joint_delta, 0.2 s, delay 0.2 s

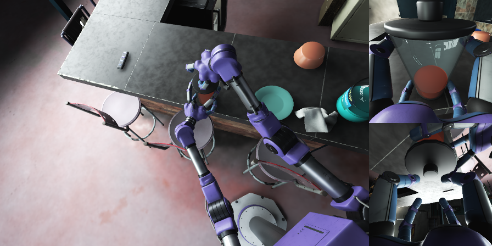R joints 85 -4 46 41 -123 -1, 877 -207 266, 53 1 -85, 58 72 38, 78, tips 0 -49 179, 49 0 179, 0 49 179, -49 0 179. L joints 56 -19 46 76 -64 85, 851 -194 95, 44 -88 -16, -59 -42 69, 162, tips 0 101 179, 98 -3 180, 1 -81 179, -82 1 179. Camera 415 100 1096, 35 -9 -93, -61 -78 -15

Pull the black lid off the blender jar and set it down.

R461499538495502497501t500500499i500500500m500500500r500500500 L499500501503501499486t500482503i479508503m495528498r526493498
